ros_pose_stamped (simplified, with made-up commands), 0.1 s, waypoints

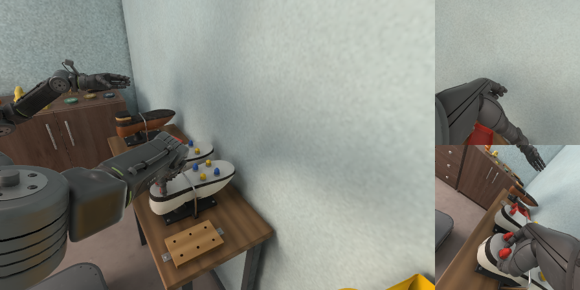R 434 -259 134, -1 -2 -100, 33 94 -2, 13, tips 12 22 104, 13 58 105, 6 36 57, -8 34 51, -18 33 45. L 497 201 301, 51 -85 -9, -86 -52 2, 81, tips 13 10 103, 18 -89 104, 3 -89 105, -11 -90 102, -24 -88 86. Base. Camera 238 -736 592, 53 66 -53, 79 -61 3
right_pose: {position: {x: 0.4337, y: -0.2591, z: 0.1341}, orientation: {x: -0.167, y: -0.986, z: 0.011, w: 0.004}}
right_gripper: {position: 0.0130}
right_thumb: {thumb_x: 0.0118, thumb_y: 0.0216, thumb_z: 0.1043}
right_index: {index_x: 0.0133, index_y: 0.0579, index_z: 0.1055}
right_middle: {middle_x: 0.0056, middle_y: 0.0365, middle_z: 0.0572}
right_ring: {ring_x: -0.0080, ring_y: 0.0339, ring_z: 0.0509}
right_little: {little_x: -0.0179, little_y: 0.0330, little_z: 0.0448}
left_pose: {position: {x: 0.4966, y: 0.2015, z: 0.3012}, orientation: {x: 0.647, y: -0.356, z: 0.583, w: 0.338}}
left_gripper: {position: 0.0806}
left_thumb: {thumb_x: 0.0126, thumb_y: 0.0103, thumb_z: 0.1033}
left_index: {index_x: 0.0178, index_y: -0.0890, index_z: 0.1043}
left_middle: {middle_x: 0.0033, middle_y: -0.0895, middle_z: 0.1053}
left_ring: {ring_x: -0.0106, ring_y: -0.0901, ring_z: 0.1021}
left_little: {little_x: -0.0236, little_y: -0.0879, little_z: 0.0857}
base: {forward: 0.0000, left: 0.0000, turn_left: 0.000}

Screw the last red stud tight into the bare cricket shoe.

right_pose: {position: {x: 0.4337, y: -0.2561, z: 0.1358}, orientation: {x: 0.326, y: -0.945, z: 0.000, w: 0.000}}
right_gripper: {position: 0.0053}
right_thumb: {thumb_x: 0.0128, thumb_y: 0.0266, thumb_z: 0.1043}
right_index: {index_x: 0.0130, index_y: 0.0518, index_z: 0.1055}
right_middle: {middle_x: 0.0056, middle_y: 0.0365, middle_z: 0.0621}
right_ring: {ring_x: -0.0080, ring_y: 0.0340, ring_z: 0.0557}
right_little: {little_x: -0.0175, little_y: 0.0330, little_z: 0.0493}
left_pose: {position: {x: 0.4971, y: 0.2013, z: 0.3009}, orientation: {x: 0.647, y: -0.356, z: 0.583, w: 0.339}}
base: {forward: -0.0002, left: 0.0001, turn_left: 0.000}
